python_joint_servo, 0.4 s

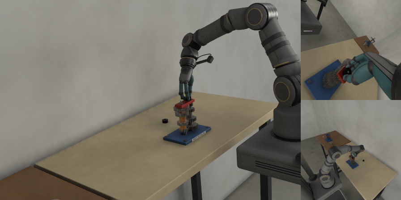R joints 21 23 19 93 29 77 -114, 449 62 152, -1 0 -100, -21 98 0, 16, tips 12 24 104, 21 52 105, 4 52 105. Torso joints 541. Base. Camera -443 1202 624, 66 -69 -31, -74 -66 -11
arm.servo_j([0.359, 0.407, 0.334, 1.621, 0.504, 1.345, -1.982])
arm.gripper.move(0.016)
arm.move_thumb(0.012, 0.024, 0.104)
arm.move_index(0.021, 0.052, 0.105)
arm.move_middle(0.004, 0.052, 0.105)
torso.move(0.541)
base.move(0.000, 0.000, 0.000)

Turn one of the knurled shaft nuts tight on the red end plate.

arm.servo_j([0.339, 0.008, 0.289, 2.115, 0.733, 0.661, -1.256])
arm.gripper.move(0.001)
arm.move_thumb(0.017, 0.053, 0.091)
arm.move_index(0.018, 0.038, 0.100)
arm.move_middle(0.004, 0.039, 0.098)
